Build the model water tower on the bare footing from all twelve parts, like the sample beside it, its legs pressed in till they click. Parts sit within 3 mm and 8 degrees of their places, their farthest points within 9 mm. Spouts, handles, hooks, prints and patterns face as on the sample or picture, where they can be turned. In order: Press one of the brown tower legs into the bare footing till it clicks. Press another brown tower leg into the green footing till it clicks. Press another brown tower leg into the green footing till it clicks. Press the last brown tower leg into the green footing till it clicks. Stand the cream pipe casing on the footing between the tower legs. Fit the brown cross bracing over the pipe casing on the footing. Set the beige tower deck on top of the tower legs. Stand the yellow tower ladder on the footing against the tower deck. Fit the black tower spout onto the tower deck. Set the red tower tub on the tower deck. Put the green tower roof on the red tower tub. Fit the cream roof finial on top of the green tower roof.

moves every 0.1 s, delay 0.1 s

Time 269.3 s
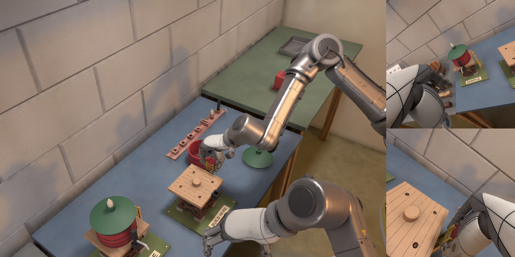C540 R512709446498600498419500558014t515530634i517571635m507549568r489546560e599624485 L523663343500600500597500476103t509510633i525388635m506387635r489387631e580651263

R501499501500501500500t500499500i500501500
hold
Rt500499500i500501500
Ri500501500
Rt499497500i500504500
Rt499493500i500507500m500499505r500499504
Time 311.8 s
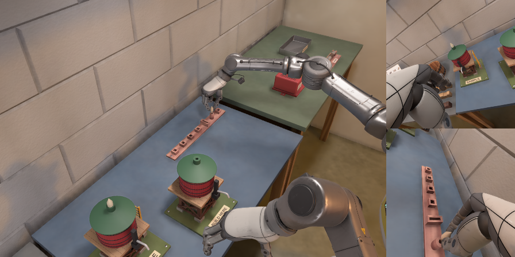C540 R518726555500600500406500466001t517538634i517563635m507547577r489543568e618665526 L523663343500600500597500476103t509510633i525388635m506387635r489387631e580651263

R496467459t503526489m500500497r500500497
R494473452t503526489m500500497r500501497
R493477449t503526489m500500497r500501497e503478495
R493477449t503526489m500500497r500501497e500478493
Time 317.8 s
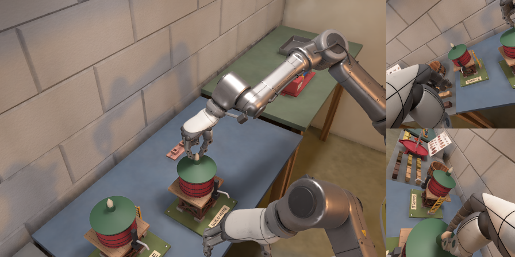C540 R500679429498600498406498466003t516537634i517564635m507549568r489547560e602620484 L523663343500600500597500476103t509510633i525388635m506387635r489387631e580651263

R502499500500501500500i500501500
Rt500496500i500504500
Rt498491500i499509499m500499505r500498505
R502497501t499496501i499504500r500497506
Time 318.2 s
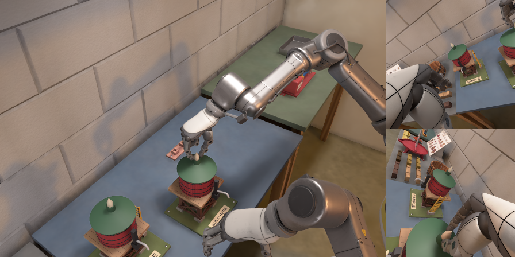C540 R500679429498600498406498467006t516535633i517566635m507549568r489547560e602620484 L523663343500600500597500476103t509510633i525388635m506387635r489387631e580651263

R502489501t499496500i499504500m500497506r500497507
R502480502t500497500i500503500m500499506r500499506
R503474504t499494500i500507500m500500505
R506474510t499491500i500509500m500501505r500500503
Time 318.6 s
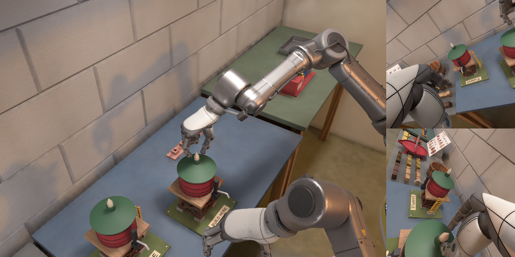C540 R501675429498600498406498467014t515529634i517573635m507546574r489544568e602619484 L523663343500600500597500476103t509510633i525388635m506387635r489387631e580651263

R512480523t498490500i499510500e512495513
R519488535t498489500i500511500m499500503e519496523
R523493542t498489500i500511500r500500501e523500529
R524495544t498490500i500509500m500500501e524503530
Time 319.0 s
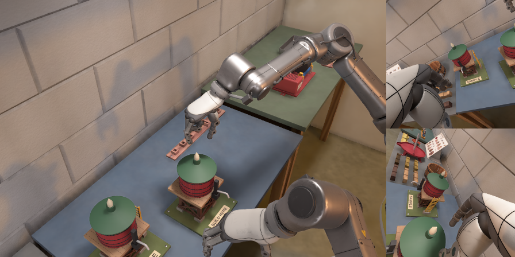C540 R505667438498600498406498467031t513518634i516585635m507547580r489544571e608617490 L523663343500600500597500476103t509510633i525388635m506387635r489387631e580650263

R523496543e523504529
R521496540e522505526
R517498531e516505519
R512498521
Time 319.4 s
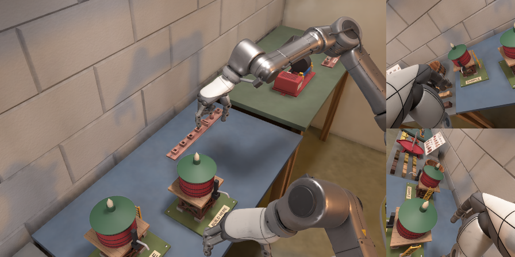C540 R514666455498600498406497467046t512508634i516593635m507547580r489544571e619618502 L523663343500600500597500476103t509510633i525388635m506387635r489387631e580651263

R507499510
R503499503
hold
hold
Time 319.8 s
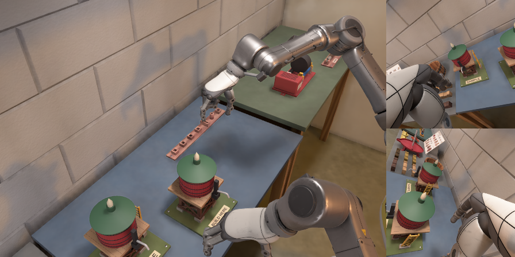C540 R517665461498600498406498467046t512508634i516594635m507547580r489544571e623619506 L523663343500600500597500476103t509510633i525388635m506387635r489387631e580651263

hold
hold
hold
hold
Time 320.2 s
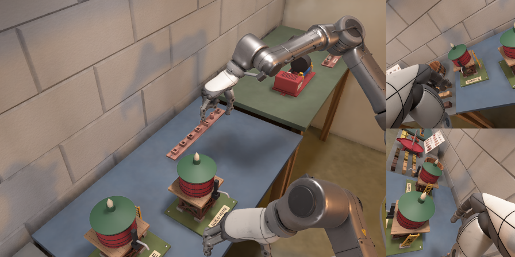C540 R517665461498600498406498467046t512508634i516594635m507547580r489544571e623619506 L523663343500600500597500476103t509510633i525388635m506387635r489387631e580651263

hold
hold
hold
hold
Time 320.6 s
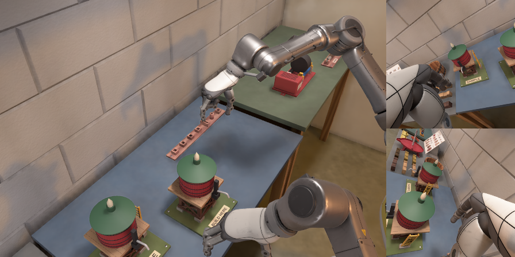C540 R517665461498600498406498467046t512508634i516594635m507547580r489544571e623619506 L523663343500600500597500476103t509510633i525388635m506387635r489387631e580651263

done
